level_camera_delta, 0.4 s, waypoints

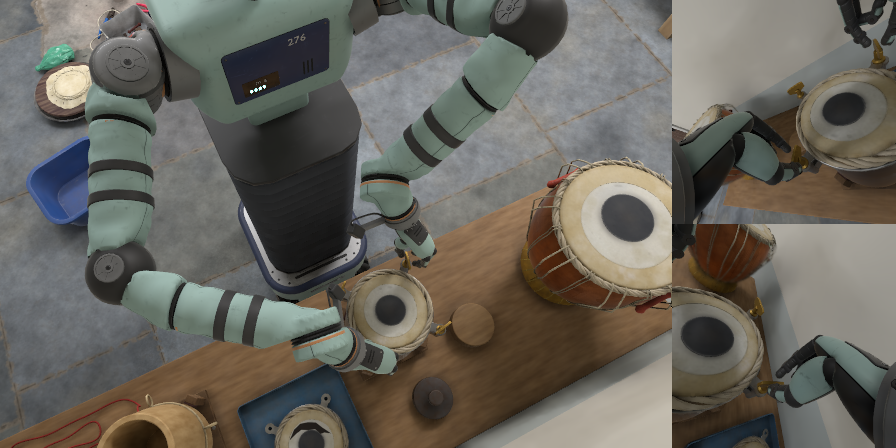R 66 832 70, 0 100 1, 94 0 -34, 4, tips 13 27 104, 13 51 105, 6 37 62. L 134 832 253, -8 100 -3, -83 -5 56, 9, tips 13 -24 105, 13 -54 106, 6 -37 62. Base. Camera 1851, 0 93 36, 100 0 0

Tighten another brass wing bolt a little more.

R498512501499512500499t500500500i500500500m500500500 L500512500500519496501t500500500i499500500m500500499 B501500500
